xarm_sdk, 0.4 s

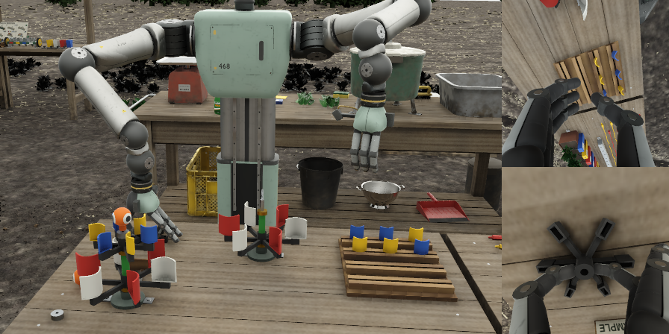R 447 -254 854, -1 -1 -100, 8 100 -1, 22, tips 0 -22 130, 23 99 133, 0 18 131, -23 102 129. L 557 356 1134, 0 0 -100, -92 39 0, 17, tips 0 18 145, 23 -16 147, 0 -17 147, -23 -16 146. Base. Camera 1872 167 1550, -95 -7 -31, -8 100 1
right.set_servo_cartesian([447.0, -253.8, 854.4, -179.5, -0.6, 175.2])
right.set_gripper_position(147)
right.move_thumb(0.0, -21.7, 129.7)
right.move_index(23.0, 98.5, 132.8)
right.move_middle(0.0, 17.8, 131.5)
right.move_ring(-23.0, 102.4, 129.1)
left.set_servo_cartesian([557.3, 355.7, 1134.5, -179.8, 0.0, -112.9])
left.set_gripper_position(113)
left.move_thumb(0.0, 17.8, 144.7)
left.move_index(23.0, -16.2, 146.5)
left.move_middle(0.0, -16.7, 146.9)
left.move_ring(-23.0, -16.1, 146.4)
base.move(0.0, 0.0, 0.0)

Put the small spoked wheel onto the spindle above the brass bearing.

right.set_servo_cartesian([448.0, -253.1, 870.4, -179.5, -0.6, 175.2])
right.set_gripper_position(34)
right.move_thumb(0.0, -15.8, 125.8)
right.move_index(23.0, 91.8, 138.2)
right.move_middle(0.0, 6.9, 126.2)
right.move_ring(-23.0, 93.5, 136.5)
left.set_servo_cartesian([557.3, 355.6, 1134.5, -179.8, 0.0, -113.0])
left.set_gripper_position(114)
left.move_thumb(0.0, 18.0, 144.7)
left.move_index(23.0, -16.3, 146.5)
left.move_middle(0.0, -17.3, 146.2)
left.move_ring(-23.0, -16.0, 146.3)
base.move(0.1, 0.2, 0.0)
